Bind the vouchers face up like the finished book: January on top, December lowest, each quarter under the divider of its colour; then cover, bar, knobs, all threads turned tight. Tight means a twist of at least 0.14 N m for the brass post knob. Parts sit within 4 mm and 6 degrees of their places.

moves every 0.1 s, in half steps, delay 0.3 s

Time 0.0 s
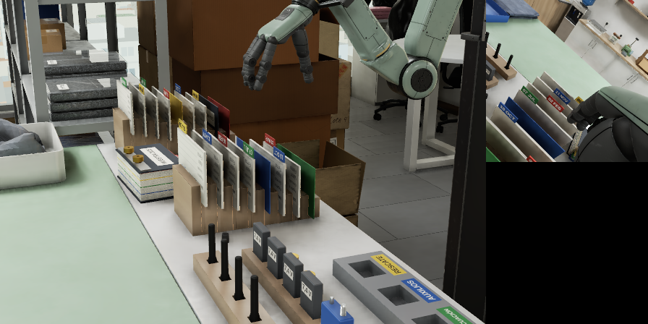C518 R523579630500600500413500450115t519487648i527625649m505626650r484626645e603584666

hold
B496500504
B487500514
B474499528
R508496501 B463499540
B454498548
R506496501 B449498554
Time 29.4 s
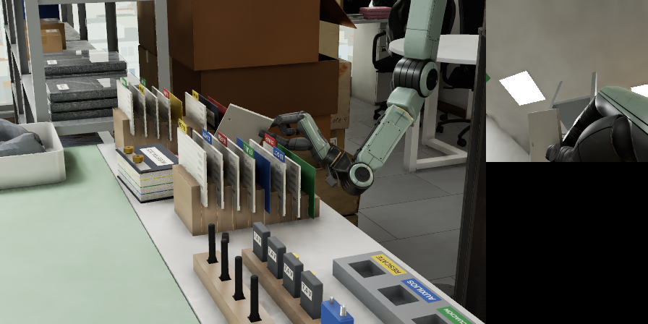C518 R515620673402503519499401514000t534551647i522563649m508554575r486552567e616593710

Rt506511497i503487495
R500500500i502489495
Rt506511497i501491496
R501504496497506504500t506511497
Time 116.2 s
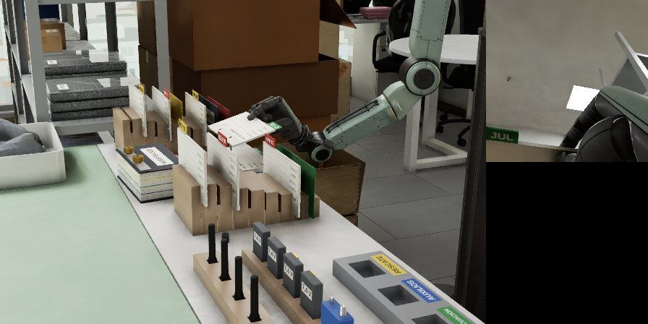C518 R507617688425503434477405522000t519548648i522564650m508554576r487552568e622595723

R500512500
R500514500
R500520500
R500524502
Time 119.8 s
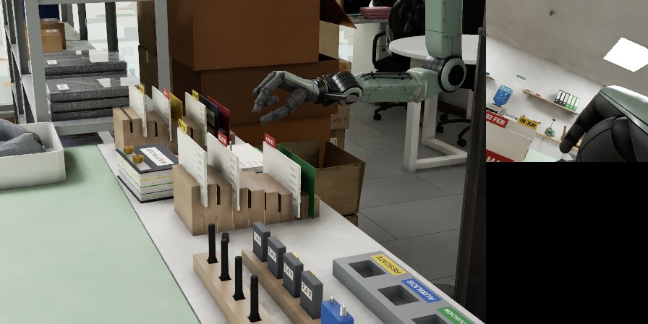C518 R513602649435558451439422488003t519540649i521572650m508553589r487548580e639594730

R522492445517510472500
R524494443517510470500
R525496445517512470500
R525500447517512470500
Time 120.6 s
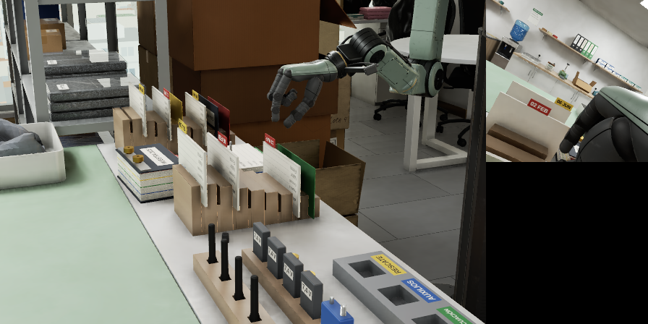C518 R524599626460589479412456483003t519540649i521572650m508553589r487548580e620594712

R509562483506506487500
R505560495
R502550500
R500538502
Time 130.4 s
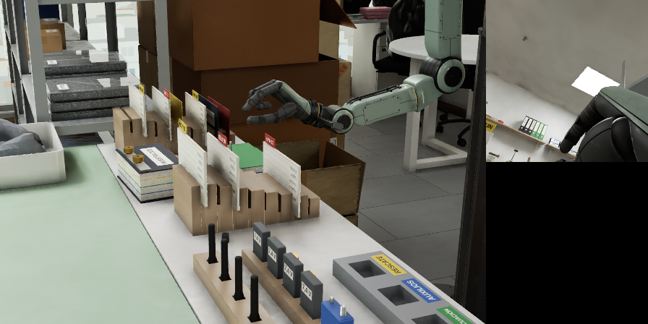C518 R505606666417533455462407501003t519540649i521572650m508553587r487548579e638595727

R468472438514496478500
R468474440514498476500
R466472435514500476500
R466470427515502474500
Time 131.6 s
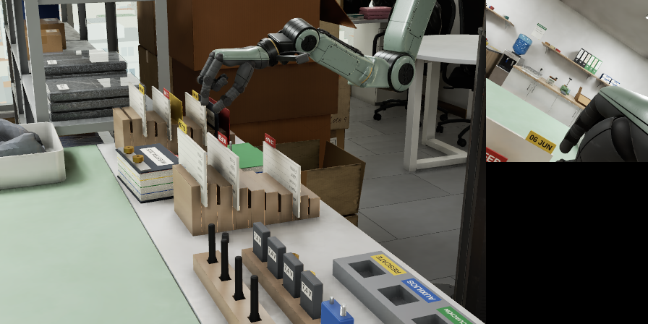C518 R483589621455586475417450476003t519540649i521572650m508552590r487548579e596586697

R477496441510514477500
R481502446510512477500
R483520455509510481500
R488546463507510485500
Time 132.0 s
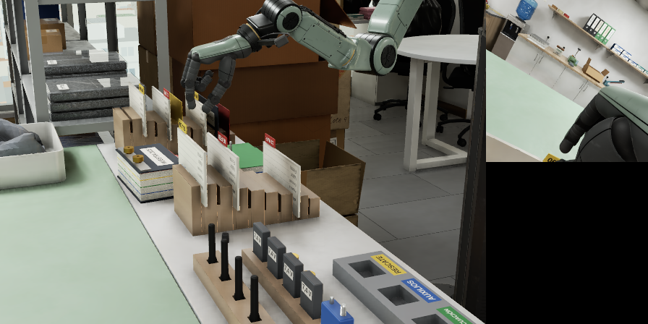C518 R478586607473595488406471481003t519540649i521572650m508552590r487548579e580571679

R492560476504506490500
R495560491
R500552500
R502540502
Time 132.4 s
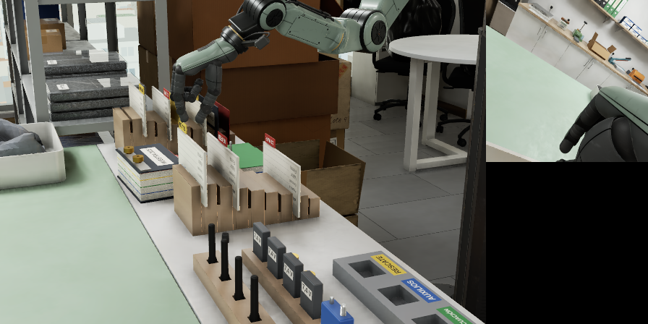C518 R475592596487599497402487488003t519540649i521572650m508552590r487548579e571555666

R502524502
R500510500
hold
hold
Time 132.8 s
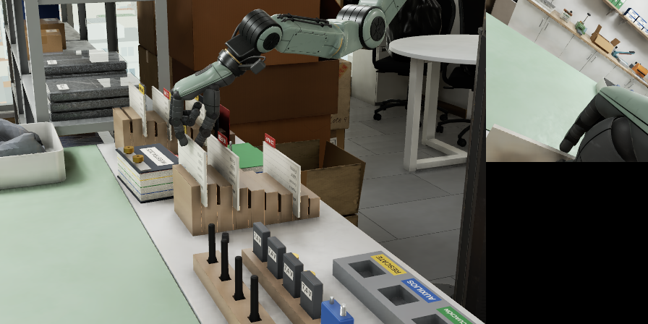C518 R474603595489599497401489488003t519540649i521572650m508552590r487548579e571554666

hold
Rt500504500i501496500
Rt500506500i501494500
Ri501494500
Rt500505500i501494500
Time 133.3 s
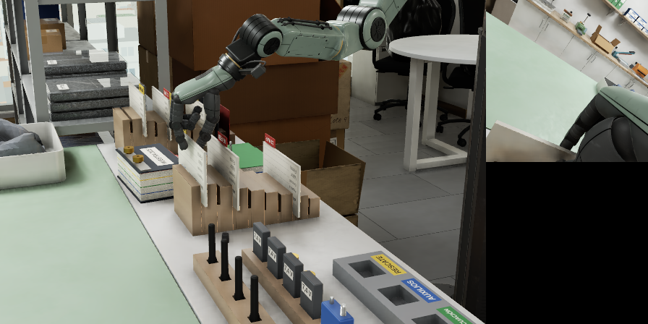C518 R474604595488599497401488488003t519540649i521572650m508552590r487548579e571555666

Rt500502500i500496500
Rt501515495i502484494m500500498r500501499
Rt503529487i505471485m500499496r500500497
Rt505539480i508462478r500500496
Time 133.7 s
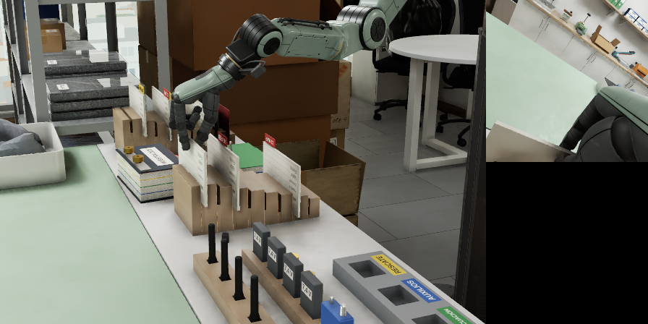C518 R474604595488599497401488488000t519545649i522567651m508552590r487548579e571555666

R500490500i508463478m500500496
R500472500t506537481i508461478m500500496r500500497
R500460500m500500496r500500497
R500460500m500500496r500500497
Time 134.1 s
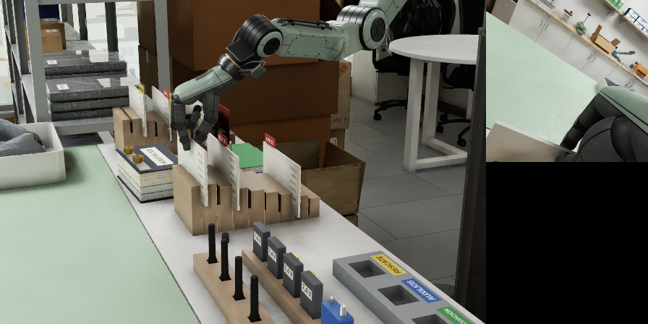C518 R474604595488599497401488488000t519548648i523565650m508551586r487548576e571555666

R500472500m500500496r500501497
R500486500m500500496r500501497
hold
Rm500501497r500501497
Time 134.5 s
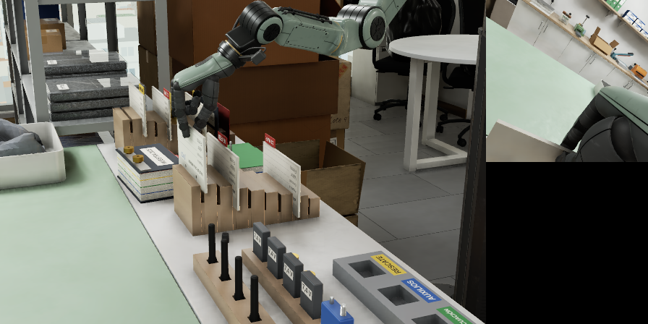C518 R474597595488599497401488488000t519548648i522565650m508552581r487548573e571554666

hold
R500484502
R499460506m500502499r500502499
R492440523
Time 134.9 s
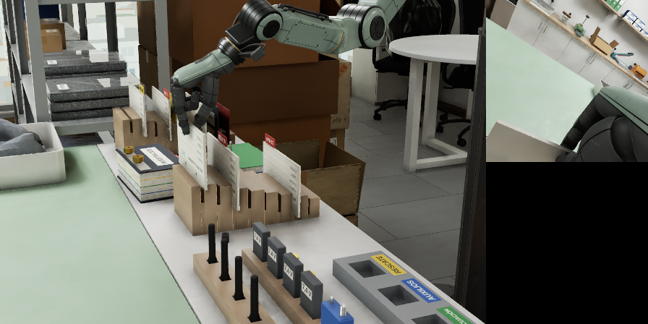C518 R474596595488599497401488488000t519548648i522565650m508552577r487550569e571554665

R483436550
R478438571500500502500
R476442581499498504500
R481458586496496511500
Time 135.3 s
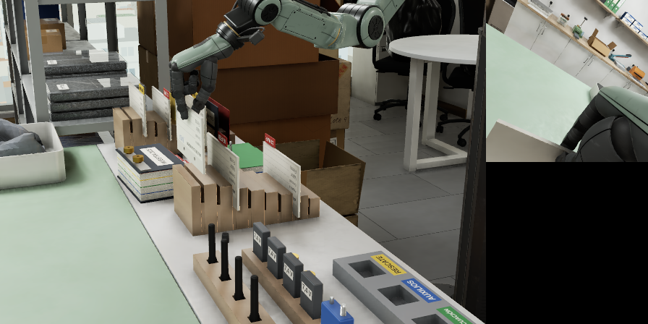C518 R473586599488599497401488488000t519548648i522565650m508554576r487552568e570554666

R492480586494494521500
R502498585493492529500
R509510581492490533500
R511520577492490533500
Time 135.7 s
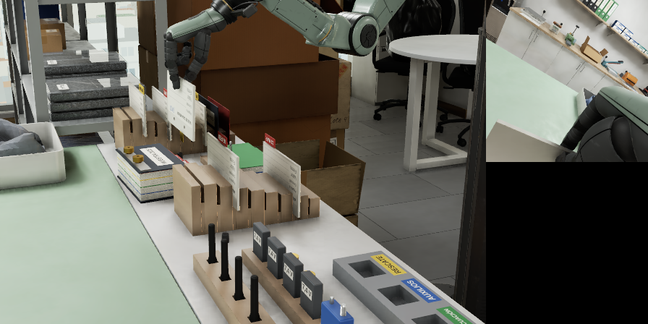C518 R468576616481598494403480487000t519548648i522565650m508554576r487552568e568560675

R516524574490490535500
R520528570490490535500
R525532569490492535500
R527534567488492534500
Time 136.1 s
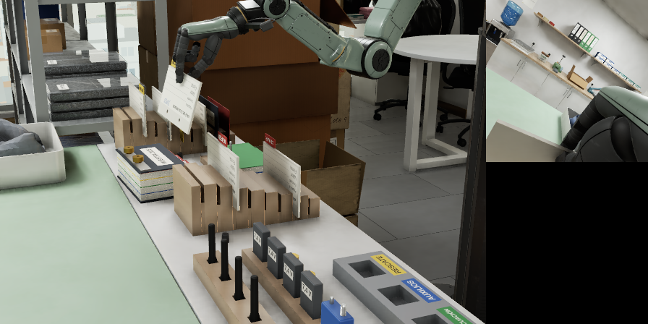C518 R469577633459590486412456482000t519548648i522565650m508554576r487552568e580577691

R530538564488492534500
R534542561488494533500
R539544557487496530500
R542544554485498530500
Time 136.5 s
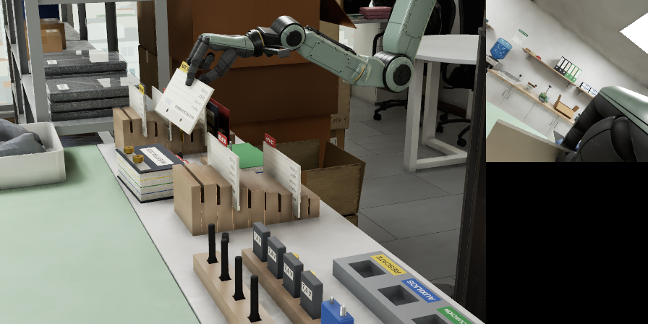C518 R473583648438575475428434481000t519548648i522565650m508554576r487552568e599589708

R536536541488500522500
R528526527491500515500
R521520520494498511500t507536481
R521520518494500511500
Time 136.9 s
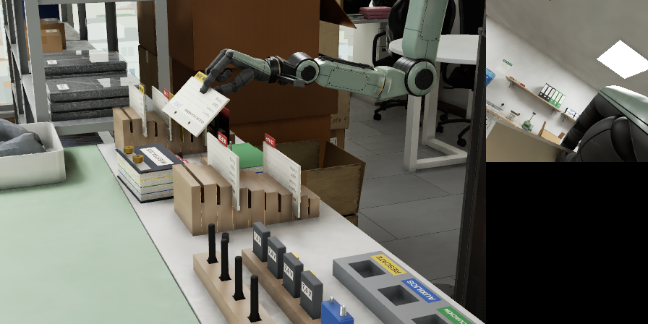C518 R481592660424556467445418487000t519548648i522565650m508554576r487552568e617594719

R521520520494500511500
R525522522492502513500
R539534531487504516500
R554546540484506522500
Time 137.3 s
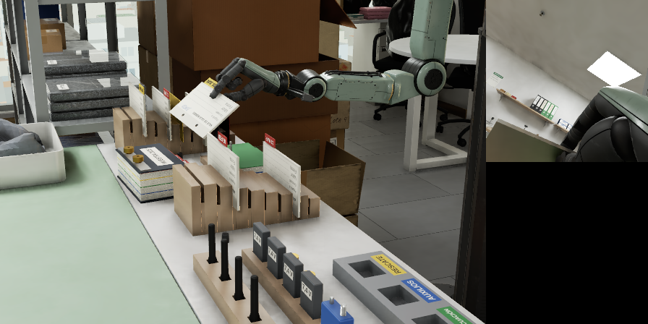C518 R486596665420547464453412491000t519548648i522565650m508554576r487552568e625595722

R562550543482508523500
R562550541480508523500
R557546536483508519500
R548540528485508516500
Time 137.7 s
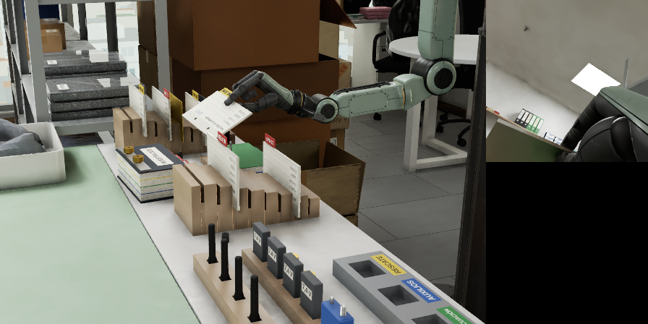C518 R497604674412529463467406504000t519548648i522565650m508555576r487552568e634595725

R537530520488506512500t508536482
R530522515492504511500
R517514509495502505500
R504504503498502502500
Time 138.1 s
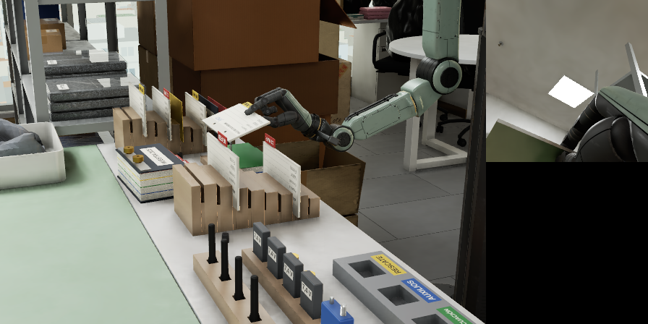C518 R507612680407514465479404516000t519548648i522565650m508555576r487552568e636595726

hold
hold
R500500498
hold
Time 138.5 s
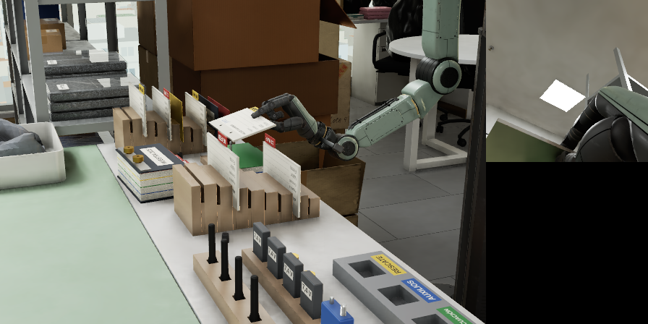C518 R510614682406510467483403520000t519548648i522565650m508555576r487552568e636595726

hold
R500500498
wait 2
R500508498
R498516498502500502500
